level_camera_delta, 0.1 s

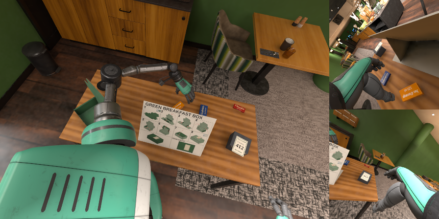R 447 705 -39, 10 90 42, 51 -41 75, 96, tips 15 -9 124, 21 103 125, 4 102 125, -12 103 122, -28 102 104. L 194 870 575, 18 98 4, -71 10 70, 88, tips 15 4 124, 21 -98 125, 4 -99 125, -12 -99 122, -27 -99 105. Base. Camera 1065, 8 87 48, 100 -9 0

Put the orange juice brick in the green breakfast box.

R500500500t500501500i500500499m500500500r500500500l500500500 L492558512508504502499t500500500i500500500m500500500r500500500l500500500 B500500500
